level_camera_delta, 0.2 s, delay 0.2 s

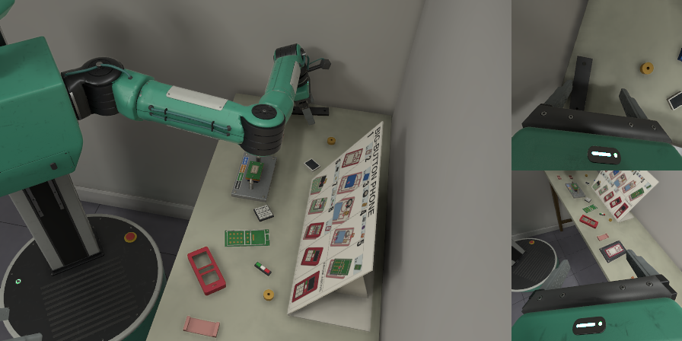R -400 829 365, 64 61 47, 75 -37 -55, 110. L 176 1087 1192, 37 93 -2, -4 -1 -100, 92. Base. Camera 1126, 0 76 65, 100 0 0

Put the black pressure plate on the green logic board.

R500500500500500500500 L500515509500500499500 B500500500
